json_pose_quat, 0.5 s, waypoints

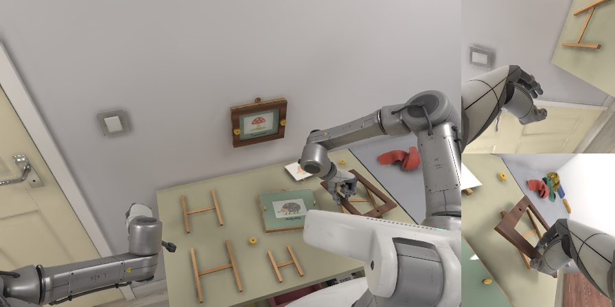R 539 -341 64, -33 -9 -94, 13 -99 5, 8, tips 16 33 134, 19 66 136, 7 49 68, -11 47 60. L 582 371 128, 27 52 -81, -95 27 -14, 34, tips 14 -26 134, 25 -75 135, 7 -76 135, -11 -43 71. Base. Camera -47 205 898, 74 -18 -65, -27 -96 -4
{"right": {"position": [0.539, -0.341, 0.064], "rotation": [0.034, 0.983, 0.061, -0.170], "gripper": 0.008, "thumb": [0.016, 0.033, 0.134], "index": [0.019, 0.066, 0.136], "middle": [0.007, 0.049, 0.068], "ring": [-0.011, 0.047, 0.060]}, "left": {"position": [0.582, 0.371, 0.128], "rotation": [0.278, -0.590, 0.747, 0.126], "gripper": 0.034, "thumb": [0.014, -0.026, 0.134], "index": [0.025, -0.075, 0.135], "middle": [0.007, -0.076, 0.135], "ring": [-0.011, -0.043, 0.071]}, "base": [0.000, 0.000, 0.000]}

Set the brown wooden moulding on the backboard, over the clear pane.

{"right": {"position": [0.522, -0.243, 0.076], "rotation": [0.097, 0.922, 0.343, -0.149], "gripper": 0.000, "thumb": [0.021, 0.062, 0.123], "index": [0.022, 0.037, 0.122], "middle": [0.007, 0.048, 0.068], "ring": [-0.011, 0.046, 0.061]}, "left": {"position": [0.582, 0.372, 0.128], "middle": [0.007, -0.075, 0.135], "ring": [-0.011, -0.043, 0.072]}}
